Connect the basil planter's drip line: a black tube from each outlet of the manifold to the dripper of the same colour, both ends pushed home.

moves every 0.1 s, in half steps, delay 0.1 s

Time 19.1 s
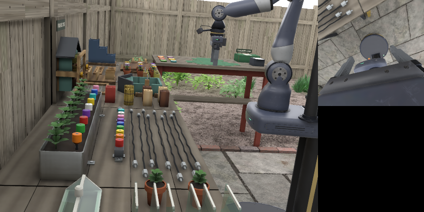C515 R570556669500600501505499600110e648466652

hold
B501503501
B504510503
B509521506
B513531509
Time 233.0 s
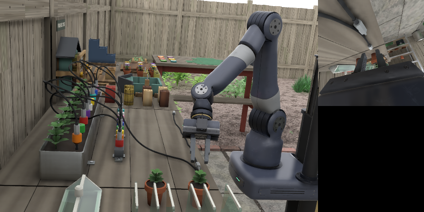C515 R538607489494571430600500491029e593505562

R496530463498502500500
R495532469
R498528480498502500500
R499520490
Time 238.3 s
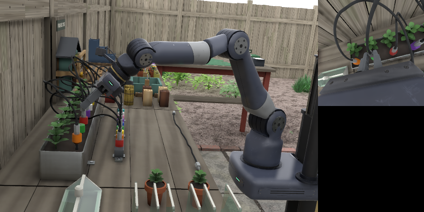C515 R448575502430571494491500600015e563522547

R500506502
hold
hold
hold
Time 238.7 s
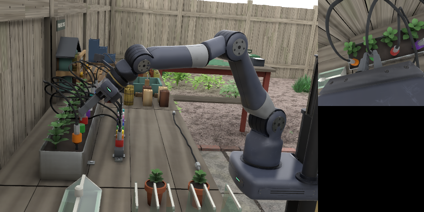C515 R447577502430571493491501600015e562522546

hold
hold
R504496502
hold
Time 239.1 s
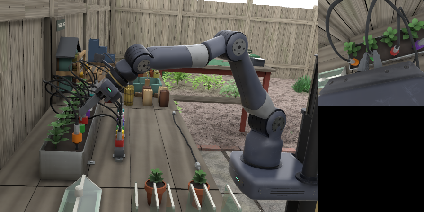C515 R447577502430571493491501600015e563522546

hold
hold
hold
R500500502
R498504500
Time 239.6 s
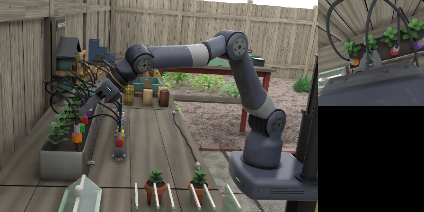C515 R447577502430571493491501600015e563522546

R498508500
R500512502
R502512502
R502510502
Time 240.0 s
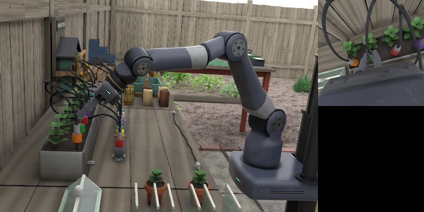C515 R447579502430571493491501600015e562523546

R502508502
R502508502
R502510502
R502512502500500498500
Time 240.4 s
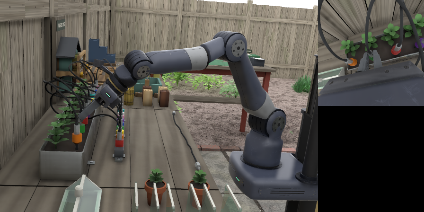C515 R447581502430571493491501600015e562523546

R502512502
hold
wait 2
R502514502500500496500
R500522502501500494500
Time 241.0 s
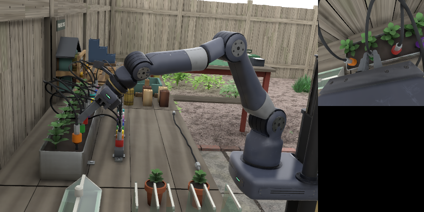C515 R447582502430571493491501600015e561523546

R500528502501500492500
R500536502501500490500
R500542502501500490500
R500546502501500488500
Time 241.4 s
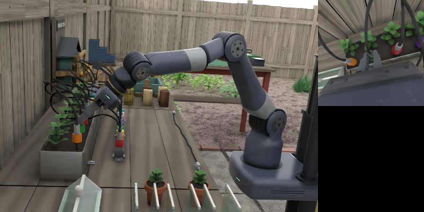C515 R447583502431572493491501600015e561524546

R500550502
R500558502503500486500
hold
R498556502
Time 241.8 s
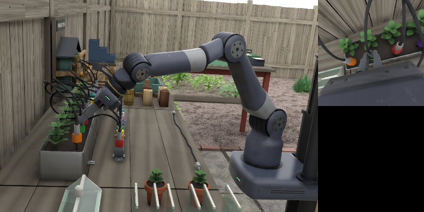C515 R447583502431572492491501600015e560524546

R500544502501502488500
R500530502501502492500
R500518502502502496500
R502506502500500498500
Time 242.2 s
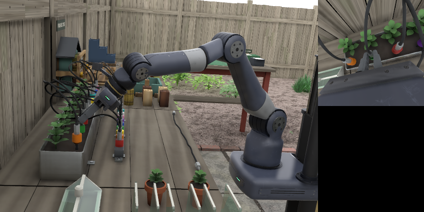C515 R447584502431572493491501600015e560524546

R502498502500500500500
R502494502
hold
R502494502500500502500
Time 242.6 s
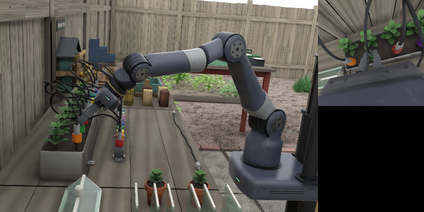C515 R447584502432573493491501600015e561524546

hold
hold
R502496504500500502514
R502496504500500504500
hold
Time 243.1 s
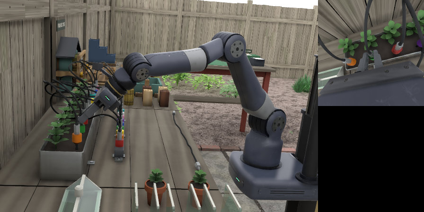C515 R447583502430571493491501600027e561524546

R506502503
R508498503
R514492503
R528486505
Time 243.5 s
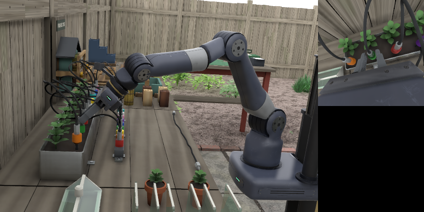C515 R448583502430571493491501600029e562522546

R542476506
R554460507
R563448510
R565426510
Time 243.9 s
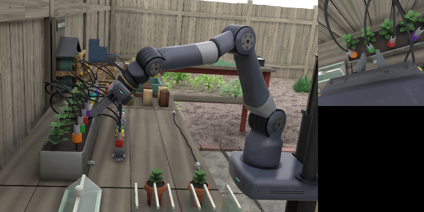C515 R457576503430571493491501600029e569517549

R565410510496502496500
R569426513487512485500
R573454515480522474500
R567486515475528467500
